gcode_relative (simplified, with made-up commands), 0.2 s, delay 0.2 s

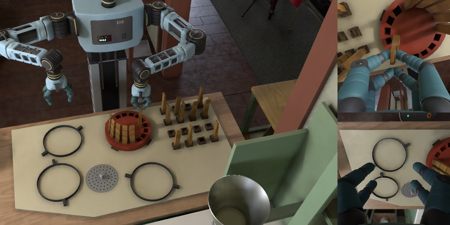R 393 -291 1139, 0 0 -100, 0 100 0, 65, tips 19 -40 131, 19 41 131, -19 41 131, -19 -40 131. L 440 65 1059, 1 3 -100, -29 -96 -3, 1, tips 19 8 130, 19 -10 131, -19 -4 130, -19 5 130. Base. Camera 1637 -260 2455, -61 24 -76, 28 96 7

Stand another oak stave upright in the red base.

T1 G91 G1 X0.0 Y-0.4 Z-0.1 A0.0 B0.0 C0.0 S64.1
T2 G91 G1 X-11.0 Y-37.8 Z-0.5 A-0.2 B0.0 C-1.7 S0.0
